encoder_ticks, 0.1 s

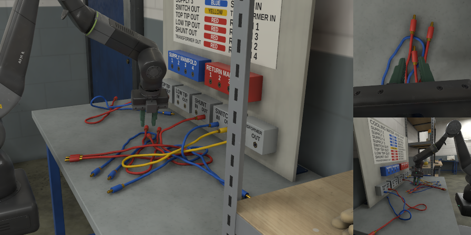R joints 0 33 85 28 58 -90, 554 30 66, 10 40 -91, 97 -25 0, 25. Torso joints 366. Base. Camera 60 -1128 498, 44 84 -31, 89 -46 1
2048,2425,3021,2363,2712,1027,25,366,0,0,2048

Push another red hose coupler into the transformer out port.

2078,2431,3018,2398,2716,990,25,366,0,0,2048
